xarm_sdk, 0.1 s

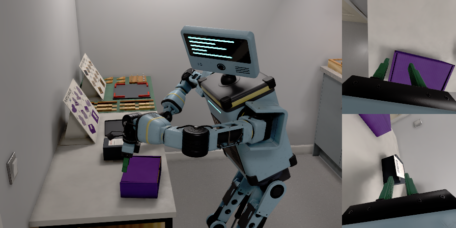R 461 -332 90, 86 49 -17, 20 -1 98, 30. L 582 107 149, 19 -7 -98, -29 -96 1, 52. Base. Camera 761 1591 969, -23 -90 -37, -97 25 -1
right.set_servo_cartesian([461.0, -332.4, 89.8, 99.7, -5.9, 118.5])
right.set_gripper_position(229)
left.set_servo_cartesian([582.1, 107.2, 149.2, 179.3, -11.7, -16.6])
left.set_gripper_position(398)
base.move(0.0, 0.0, 0.0)

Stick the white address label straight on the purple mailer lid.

right.set_servo_cartesian([460.8, -332.0, 90.0, 99.7, -5.9, 118.5])
left.set_servo_cartesian([582.1, 107.9, 148.8, 179.3, -12.0, -16.6])
base.move(0.0, 0.1, 0.0)
